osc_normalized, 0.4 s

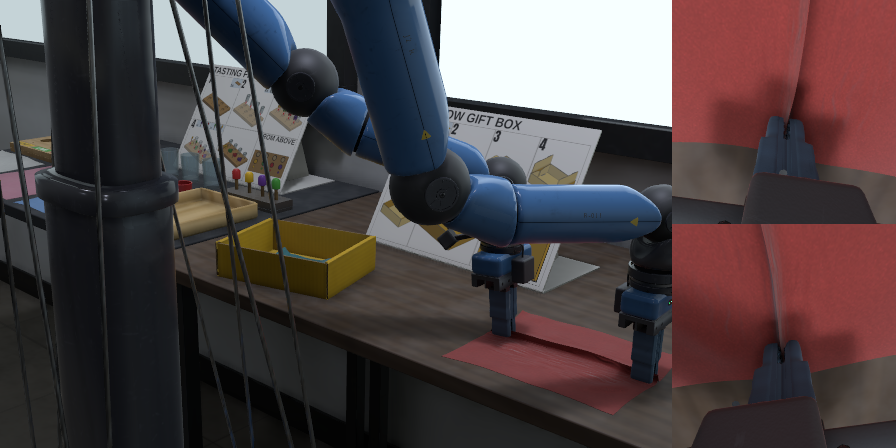R 414 -453 13, 0 0 -100, 100 2 0, 4. L 408 -233 14, 1 -9 -100, -100 -2 -1, 3. Base. Camera -687 -894 553, 70 65 -29, 68 -73 1

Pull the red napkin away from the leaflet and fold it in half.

[-0.003, 0.001, 0.000, 0.000, 0.000, 0.000, 0.99, 0.000, 0.000, 0.000, -0.002, -0.004, 0.000, 1.00, 0.000, 0.000, 0.000]
